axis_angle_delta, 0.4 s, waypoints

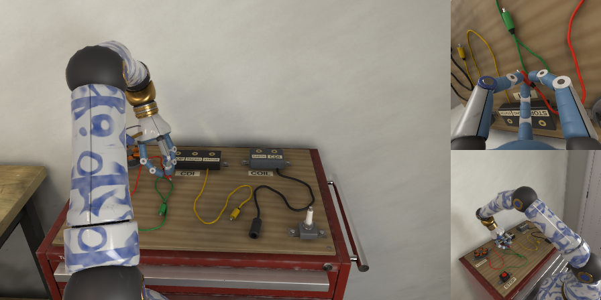R 531 9 47, -28 -28 -92, 77 51 -39, 12, tips 0 -13 145, 13 6 146, -13 6 146. Base. Camera -281 -185 620, 85 4 -53, 5 -100 0

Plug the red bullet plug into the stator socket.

position: 0.9 -4.1 1.6; rotation: 0.31 -0.80 -0.52 25.3; gripper: 0.0; thumb: 0.0 0.1 0.0; index: -0.3 0.0 -0.1; middle: 0.4 -0.1 -0.2
base: 0.0 0.0 0.0
